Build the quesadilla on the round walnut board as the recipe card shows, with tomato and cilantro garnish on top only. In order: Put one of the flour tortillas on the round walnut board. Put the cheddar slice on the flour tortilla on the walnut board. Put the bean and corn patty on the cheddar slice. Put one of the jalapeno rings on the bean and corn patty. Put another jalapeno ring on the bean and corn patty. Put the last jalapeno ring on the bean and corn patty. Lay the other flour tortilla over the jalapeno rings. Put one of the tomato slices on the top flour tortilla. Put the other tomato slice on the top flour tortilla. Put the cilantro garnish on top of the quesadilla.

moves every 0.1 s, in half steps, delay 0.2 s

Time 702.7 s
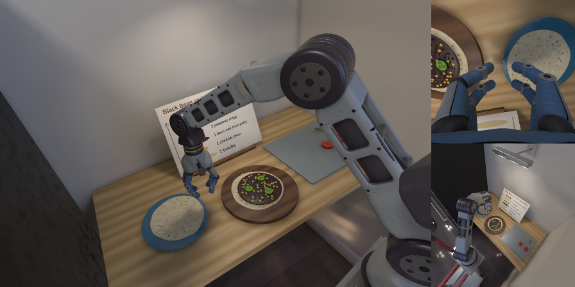C535 R465648398501600493406498465030t518477647i518523647m482523647r482477647e539545358

R447498495508484502500
R470498499
R487500499502496501500
hold
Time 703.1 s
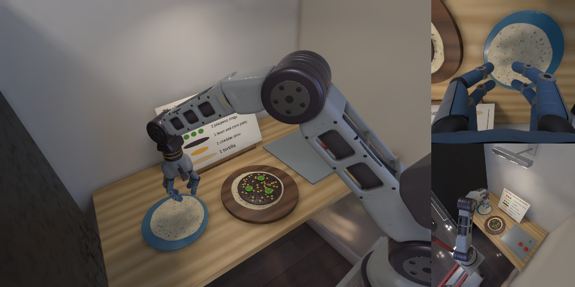C535 R452648397500600500412500452030t518477647i518523647m482523647r482477647e530551357

hold
hold
R509530505
R516560509
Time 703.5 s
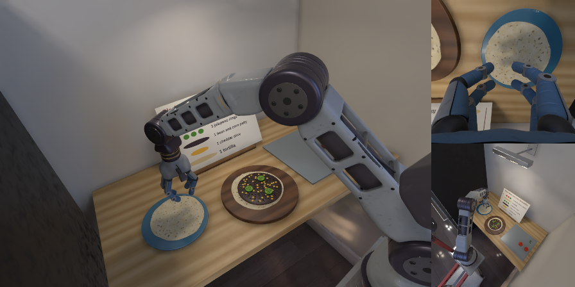C535 R451648397500600500413500451030t518477647i518523647m482523647r482477647e529551357

R517576510
R514570508
R510562506
R505552503
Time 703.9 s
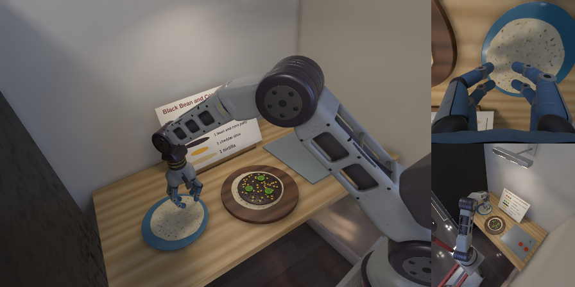C535 R453659398500600500413500451030t518477647i518523647m482523647r482477647e527553359

R502536501
R500526500
R500512500
hold
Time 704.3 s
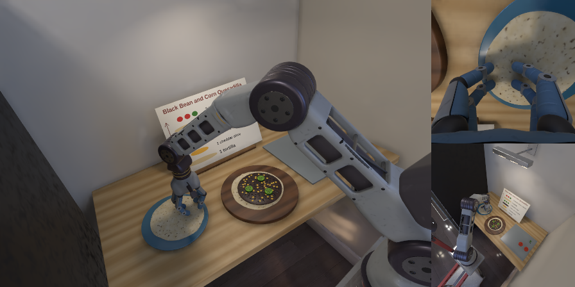C535 R454669399500600500413500451030t518477647i518523647m482523646r482477646e525556361

hold
R498506499t500504500i500497500m500497500r500503500
R495504497t500506500i500495500m500495500r500504500
R494504494r500505500
R494504494t500506500i500495500m500495500r500505500
R493504496i500495500m500495500r500505500
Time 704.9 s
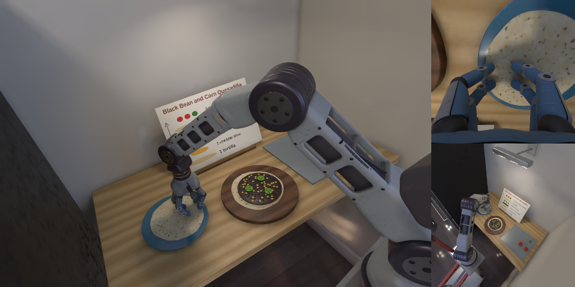C535 R454669399500600500413500451026t518479647i518521647m482521646r482478646e524557361

R493504496t500501500i500499500m500499500r500501500
R493504496t500505498i500494498m500494498r500506498
R491504495t500509497i500489496m500490496r500511496
R491504495t500510496i500487495m500487495r500513495
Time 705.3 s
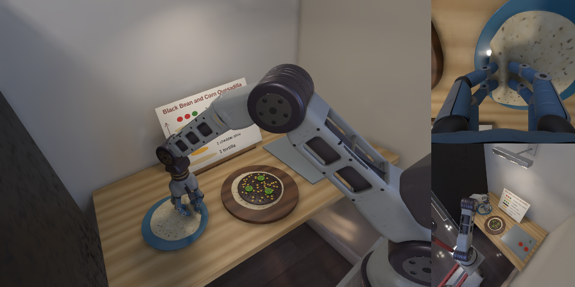C535 R453669398500600500413500451016t518484647i518516646m482516646r482483646e523557360

R493502496
Rt500503499i500496499m500496499r500504499
Rt500501500i500498500m500499500r500501500
Rt500500501i500500501m500501501r500500501
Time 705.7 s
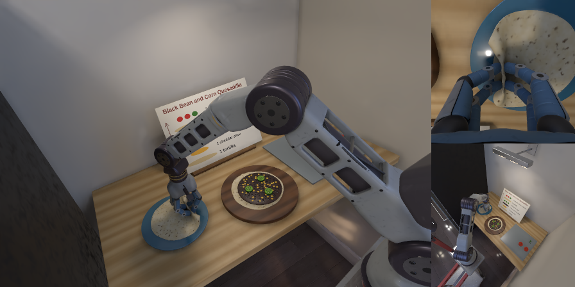C535 R451669397500600500413500451001t518491644i518508644m482508643r482491643e522558360

Rt500499501i500501501m500501501r500499501
Rt500501500i500499500m500500501r500500501
Rt500504499i500494498m500494498r500506498
Rt500506498i500491497m500491497r500509497
R498496499t500507497i500491496m500491496
R498490499i500491496r500509496
R498476499
R498464499
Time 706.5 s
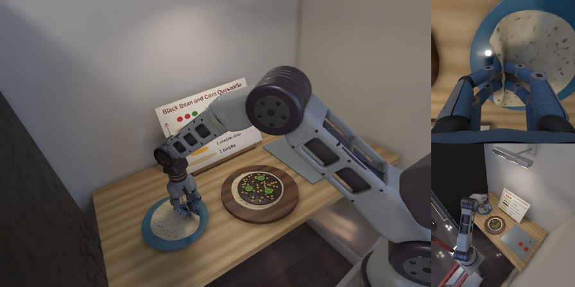C535 R451669397500600500413500451001t518492645i518508645m482508645r482491645e523558360

R498446499
R500434500
R503420502
R507412504
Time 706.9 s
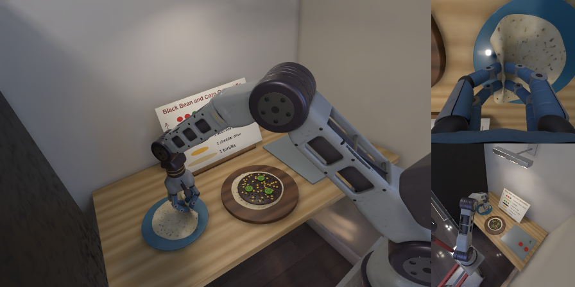C535 R451660397500600500413500451001t518492645i518508645m482508645r482491645e526554358

R510406506
R514404508
R515412511
R515426511
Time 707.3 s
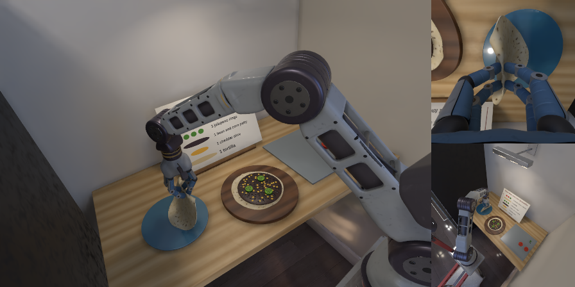C535 R452642398500600500413500451001t518492645i518508645m482508645r482491645e532549356

R511446509
R509462505
R503478502
hold
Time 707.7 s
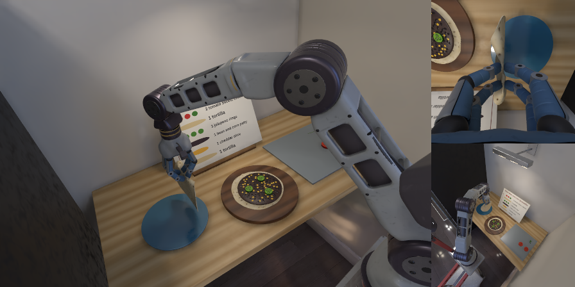C535 R455629399500600500413500451001t518492645i518508645m482508645r482491645e535546355

hold
hold
hold
hold
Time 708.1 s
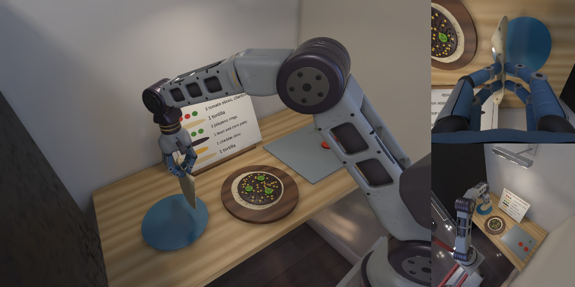C535 R456626400500600500413500451001t518492645i518508645m482508645r482491645e536545355

hold
hold
hold
hold
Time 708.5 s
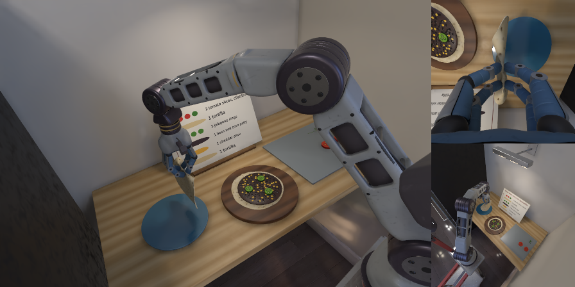C535 R456626400500600500413500451001t518492645i518508645m482508645r482491645e536546355

hold
R511502493
R524504486
R542506476
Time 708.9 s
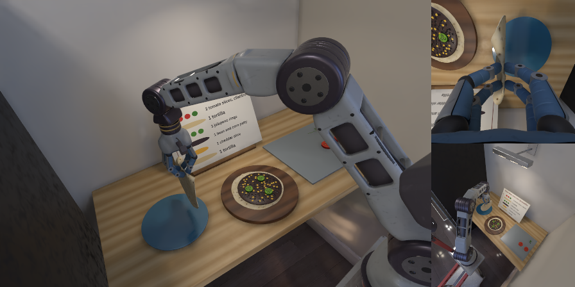C535 R456626400500600500413500451001t518492645i518508645m482508645r482491645e536546355

R553510473
R565514471
R573520477
R575522490
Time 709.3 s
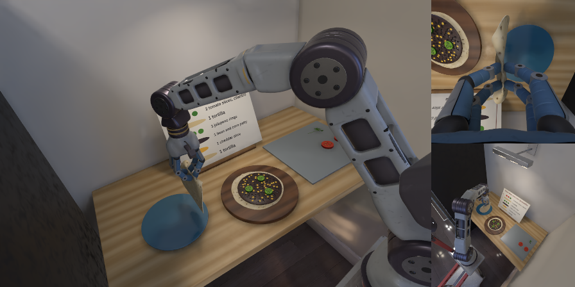C535 R463628395500600500413500451001t518492645i518508645m482508645r482491645e542541352

R572522503
R570520519
R566516529
R564514537
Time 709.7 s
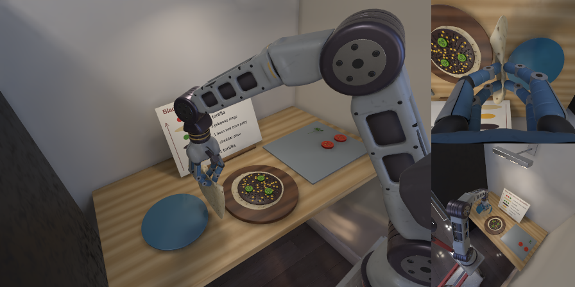C535 R478632393500600500413500451001t518492645i518508645m482508645r482491645e553535348

R564510537
R565506540
R564506537
R562514536
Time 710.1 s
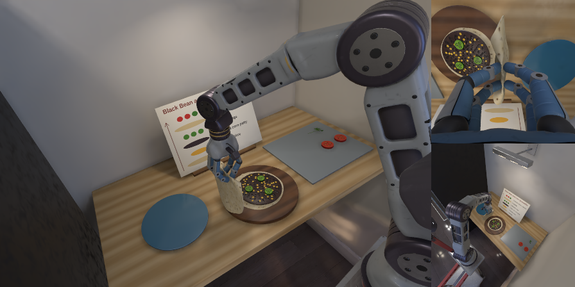C535 R491635399500600500413499451001t518492645i518508645m482508645r482491645e559533348

R559520534
R557528533
R555536532
R554546531
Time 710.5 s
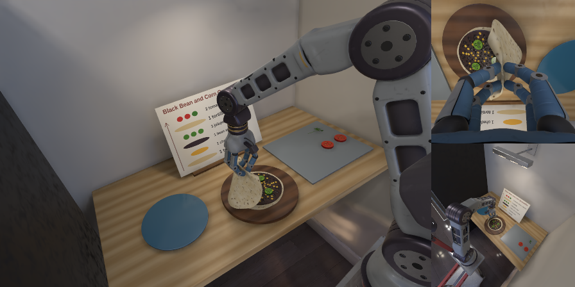C535 R505639407500600500413499451001t518492645i518508645m482508645r482491645e565532350

R551552527
R550556526
R549554528
R543548525
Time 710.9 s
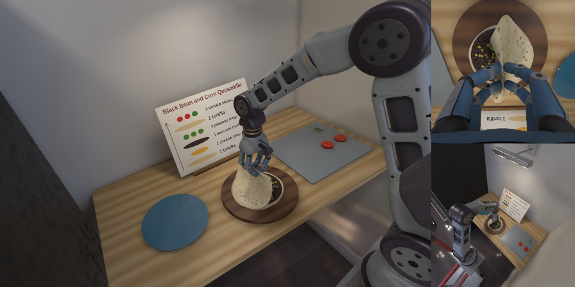C535 R515647413500600499413500451001t518492645i518508645m482508645r482491645e566533353

R536538521
R527530513
R519522511
R510512506
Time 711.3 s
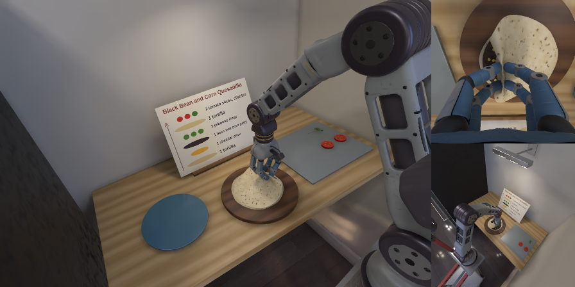C535 R525658418500600499413500451001t518492645i518508645m482508645r482491645e566535360

hold
hold
hold
hold
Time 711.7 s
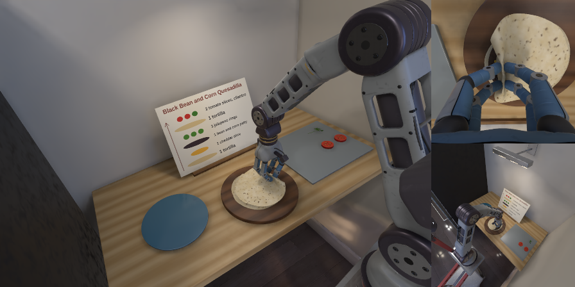C535 R526660419500600500413500451001t518492645i518508645m482508645r482491645e566535361

Rt500505498i500492497m500492497r500507497
Rt500497500i500501499m500501499r500499499
Rt500486501i500513501m500514501r500487501
Rt500481502i500519502m500519502r500481502
Ri500518502m500517502
Rt500492500i500510501
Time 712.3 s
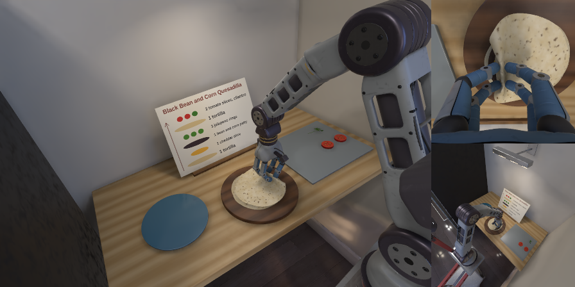C535 R526660419500600500413500451015t518483646i518514645m482515645r482485645e566535361

hold
hold
hold
R500498500
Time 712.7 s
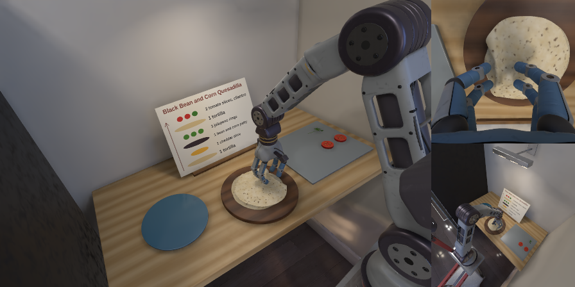C535 R526660419500600500413500451040t518472646i518527647m482527646r482472647e566535361

hold
hold
R500492500
R500472500
R500454500
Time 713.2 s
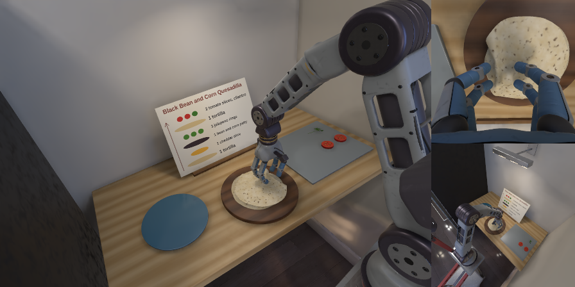C535 R526659419500600500413500451040t518472646i518527647m482528646r482472647e566535361

R500446500
R499454502
R500472500
hold
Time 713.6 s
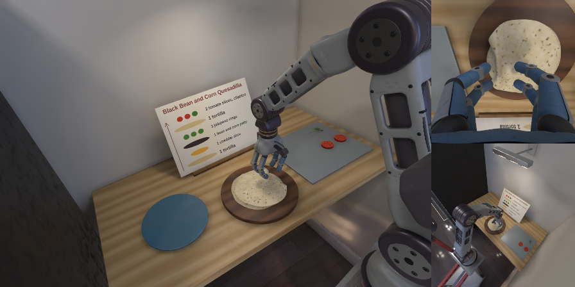C535 R526650419500600500413500451040t518472646i518527647m482528646r482472647e569532356

R500500500
hold
hold
hold
Rt500496502i500505502m500505502r500495502
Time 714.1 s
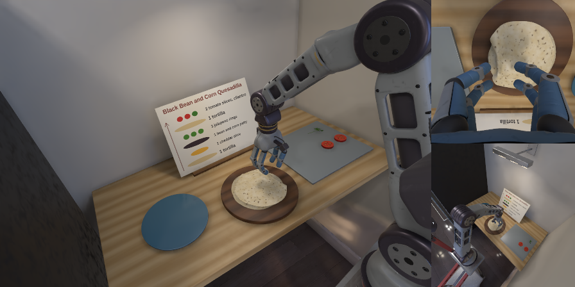C535 R526648419500600500413500451040t518472646i518527647m482528646r482472647e570532355

Rt500482505i500519504m500518504r500482504
Rt500471503i500534502m500534502r500466502
Rt500461498i500539498m500539498r500461498
Rt500472496i500529496m500530496r500471496
Rt500484497m500516497
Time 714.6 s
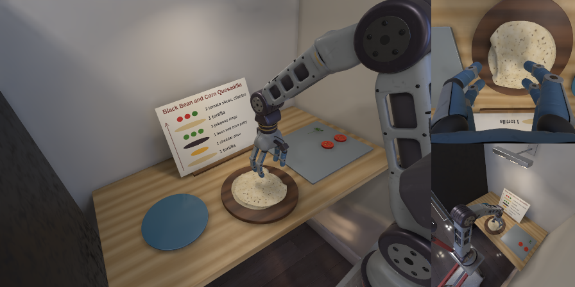C535 R526648419500600500413500451087t518449651i518552651m482551650r482448651e570532355

Rt500495498
hold
Rr500499500
R502500501t500503500i500499500m500499500r500501500
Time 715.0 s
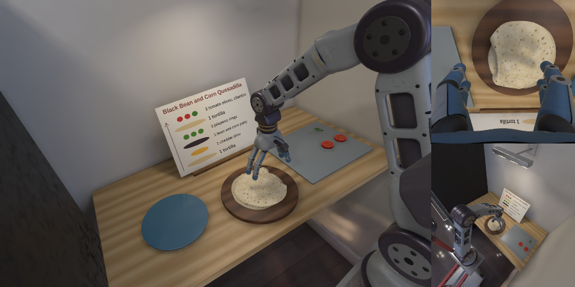C535 R526648419500600500413500451126t518427647i518573647m482574647r482427647e570532355

R516500512t500509500i500496500m500495500r500505500
R535500527t500512500i500492500m500492500r500508500
R548500537t500511500i500490500m500490500r500510500
R552500537t500508500i500490500m500490500r500510500
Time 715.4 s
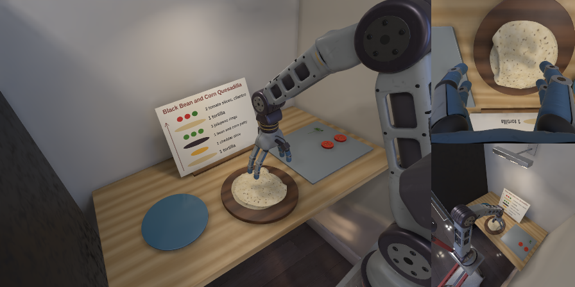C535 R528648420500600500413500451122t518433647i518570647m482571647r482430647e570532355

R552500537500504500500t500506500i500490499m500490499r500511499
R552500537500508500500t500504500i500489499m500490499r500511499
R552500537501518498500t500504500i500489500m500490500r500511500
R551500536501530498500t500505500i500489500m500490500r500511500
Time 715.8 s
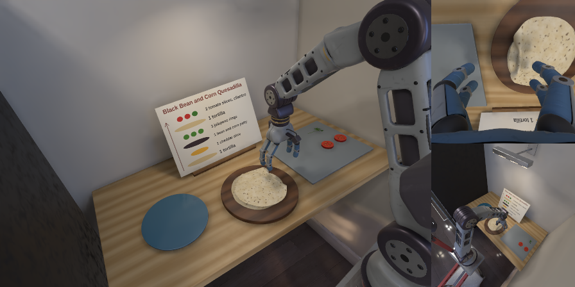C535 R539648428500600500412499453098t518444647i518557647m482557647r482444647e573533358

R551500536500538500500t500507500i500489496m500489497r500511496
R550500538500540500500t500508500i500488492m500488493r500511491
R552500537501540498500t500508499i500489488m500489489r500511488
R551502536501538498500t500508495i500490488m500490487r500507490
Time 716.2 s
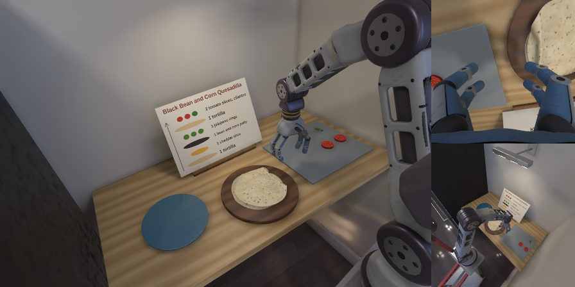C535 R549648435499600500404499472077t518450647i518543644m482544645r482458644e576533362

R552500537500538500500t500508492i500497493m500496493r500504493
R551500539500540500500t500508489i500498496m500496495r500503496
R552500537500540500500t500507491
R551500536501540498500t500503495
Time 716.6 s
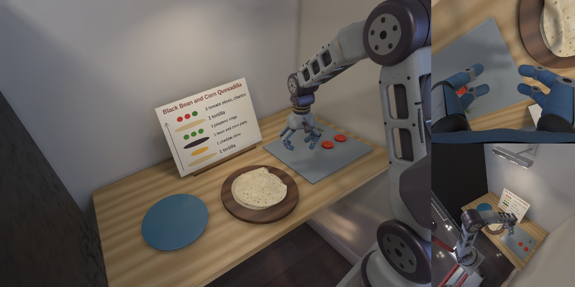C535 R560648443500600500400500499055t518461640i518532632m482533633r482467632e579535366

R551502536501540498500t500502496
R550500538500540500500t500503497
R551500536500540500500t500502501i500496499m500496499r500504499
R551500536500538500500t500499502i500499500m500500499r500500499
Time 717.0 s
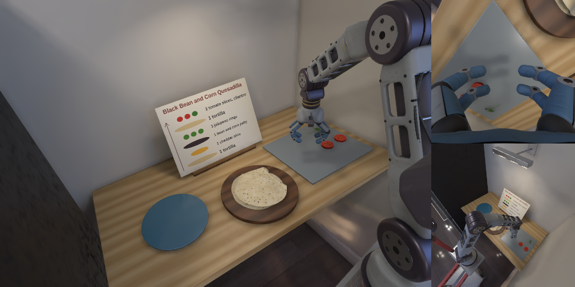C535 R572648451500600500405500531048t518467632i518531631m482531631r482469631e583537372

R552502537501538498500t500501499m500501500r500499500
R551504539500540500500r500498500
R550508538500540500500i500501500
R549514535500540500500
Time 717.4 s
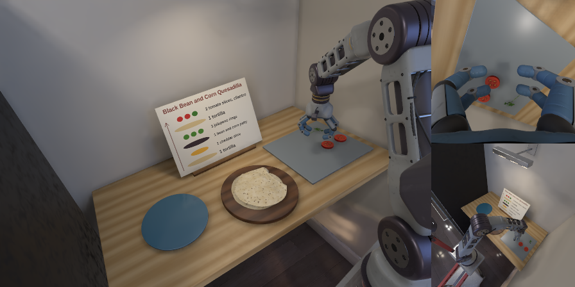C535 R583649459500600500417500556045t518469631i518530631m482531630r482469630e587540377

R546526533501538498500
R542532531501538498500
R536536525501536498500
R530532520500532500500
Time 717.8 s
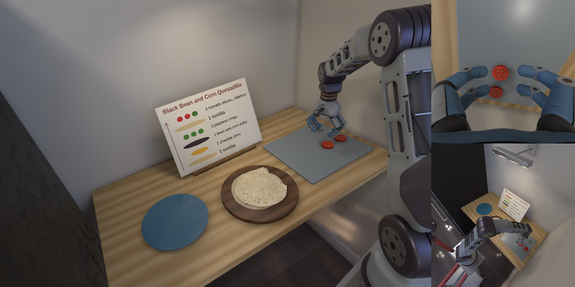C535 R591652465500600500433500574046t518469631i518531631m482531631r482469630e590543382

R522526515500524500500
R515520511500516500500
R508510507
hold
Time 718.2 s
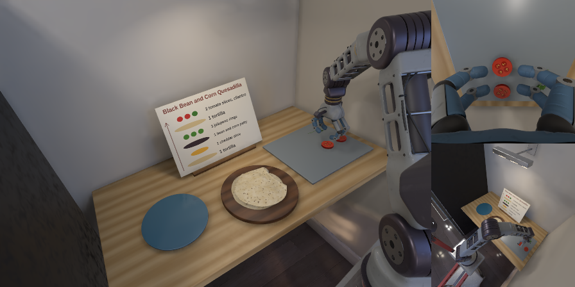C535 R597659469500600500451500587046t518469631i518531631m482531631r482469630e593547389

hold
hold
R501528498
R503554495
R503568495
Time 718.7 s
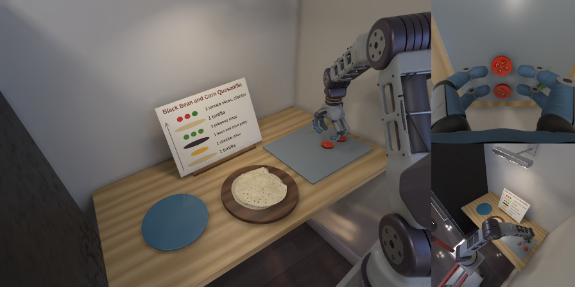C535 R597659469500600500451500587046t518469631i518531631m482531631r482469630e593548390

R500558496
R498544499
R500526500
R500512500
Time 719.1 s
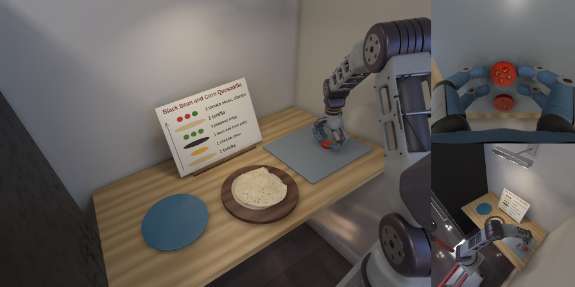C535 R598671469500600500451500587046t518469631i518531631m482531631r482469630e594551394

hold
hold
Rt500505500i500497501m500497501r500503501
Rt500506500i500496501m500496501r500504501
Ri500495501m500496501r500504501
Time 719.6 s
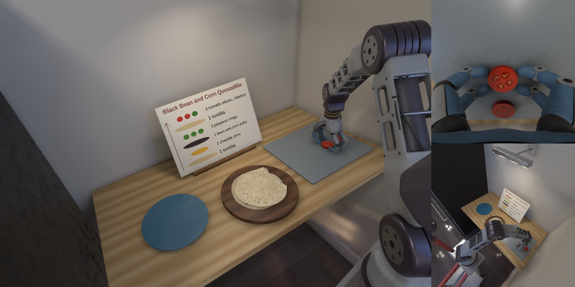C535 R597673469500600500451500587045t518469630i518530630m482531630r482469630e594552395

Ri500495501m500496501r500504501
Rt500502500i500496500m500495500r500504500
Rr500504500
Rt500498500i500499500m500499500r500500501
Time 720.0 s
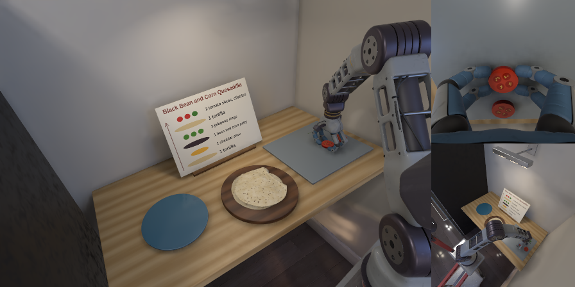C535 R598673469500600500451500587035t518475630i518526630m482526630r482474630e594552395

Rt500499500i500497500m500498500r500502500
R501504498
R501498498t500501500
R501488498
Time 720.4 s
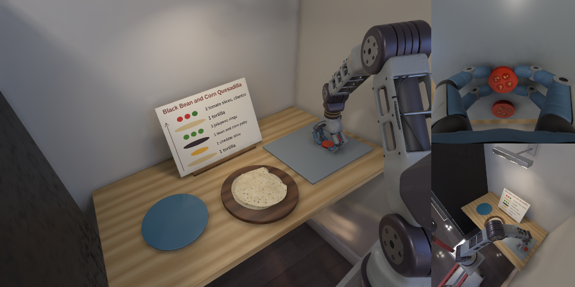C535 R598673469500600500451500587035t518474630i518525630m482525630r482474630e594552395

R500476500m500497500r500503500
R500462500i500497499
R500454500
R500458500t500502499
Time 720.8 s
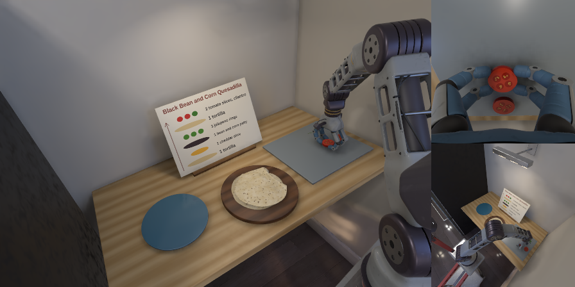C535 R598669469500600500451500587035t518474630i518524631m482524631r482475631e594551393

hold
R500494500r500503499
hold
hold
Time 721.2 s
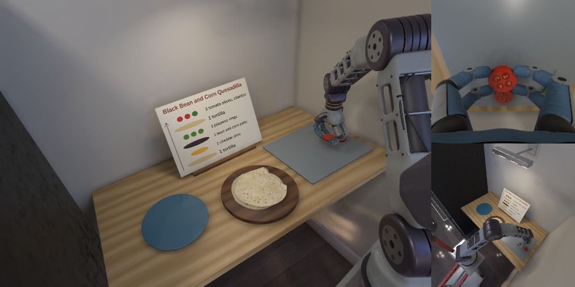C535 R598664469500600500451500587034t518474630i518524630m482524631r482475631e594549391

R476480482
R450460462
R430448448
R425458445
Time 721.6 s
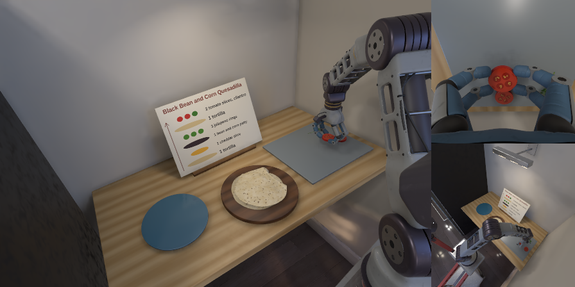C535 R595661466500600500451500587034t518475630i518524630m482524631r482475631e593548390

R418472439
R412486433
R408494428
R408496428
